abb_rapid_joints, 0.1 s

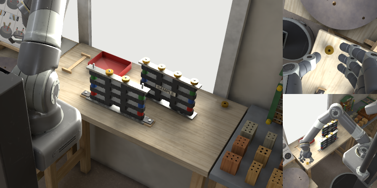R joints -24 45 28 107 -45 42 38, 423 381 906, 0 0 -100, 91 41 0, 43, tips 0 -35 176, 30 32 178, 0 32 178, -30 32 178. Torso joints 847. Base. Camera -554 -716 1975, 66 40 -63, 56 -83 6
MoveAbsJ [-23.8,45.3,28.2,106.9,-45.3,42.4,38.2], vmax, fine, tool0;
g_MoveTo 42.9;
Set_thumb [0.0,-34.5,176.1];
Set_index [30.3,32.0,178.1];
Set_middle [0.0,31.7,178.2];
Set_ring [-30.3,32.0,178.0];
Set_torso [846.7];
Set_base [0.0,0.0,0.0];

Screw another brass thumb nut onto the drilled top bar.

MoveAbsJ [-25.2,47.3,26.5,106.8,-46.2,39.8,40.3], vmax, fine, tool0;
Set_thumb [0.0,-34.7,176.0];
Set_index [30.3,31.2,178.0];
Set_middle [0.0,31.8,178.2];
Set_ring [-30.3,31.6,177.9];
